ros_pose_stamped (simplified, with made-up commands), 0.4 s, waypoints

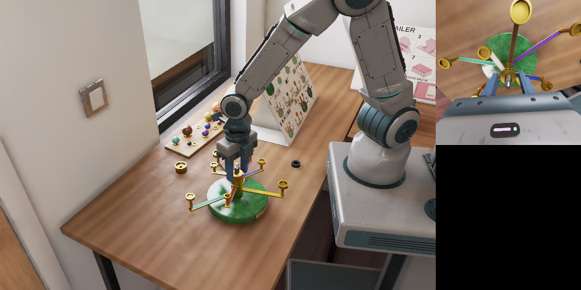R 436 70 114, 0 1 -100, -61 -79 -1, 45. Base. Camera 338 831 758, 16 -80 -58, -98 -17 -3
pose: {position: {x: 0.4363, y: 0.0697, z: 0.1145}, orientation: {x: -0.947, y: 0.322, z: 0.000, w: 0.004}}
gripper: {position: 0.0447}
base: {forward: 0.0000, left: 0.0000, turn_left: 0.000}

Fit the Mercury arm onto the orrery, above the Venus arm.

pose: {position: {x: 0.4422, y: 0.0589, z: 0.1656}, orientation: {x: -0.921, y: 0.389, z: -0.001, w: 0.004}}
base: {forward: 0.0001, left: 0.0000, turn_left: 0.000}
